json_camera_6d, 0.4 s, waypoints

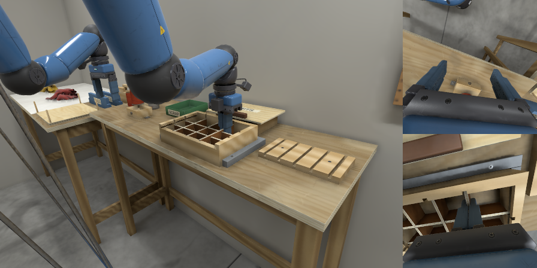R 78 -9 737, 6 92 38, 70 24 -68, 5. L -377 -153 922, 6 92 38, -83 -17 54, 94. Base. Camera 1172, -6 -92 -38
{"right": {"position": [0.078, -0.009, 0.737], "rotation": [0.715, -0.307, 0.628, 0.696, 0.235, -0.678], "gripper": 0.005}, "left": {"position": [-0.377, -0.153, 0.922], "rotation": [-0.561, 0.349, -0.751, -0.826, -0.171, 0.537], "gripper": 0.094}, "base": [0.000, 0.000, 0.000]}

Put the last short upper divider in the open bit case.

{"right": {"position": [0.078, -0.003, 0.740], "rotation": [0.715, -0.308, 0.627, 0.696, 0.236, -0.678], "gripper": 0.000}, "left": {"position": [-0.377, -0.153, 0.922], "rotation": [-0.561, 0.349, -0.751, -0.826, -0.171, 0.537], "gripper": 0.094}, "base": [0.000, 0.000, 0.000]}
